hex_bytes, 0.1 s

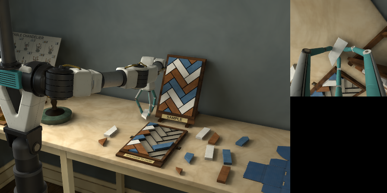R 16 883 1890, 0 100 0, 97 0 -26, 40, tips 0 -30 199, 20 13 198, -20 13 198. Base. Camera 916, 0 38 92, 100 0 0

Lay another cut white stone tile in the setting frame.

71C7C77BD7FC808891DC28008008007A58337E68648317E6800800800
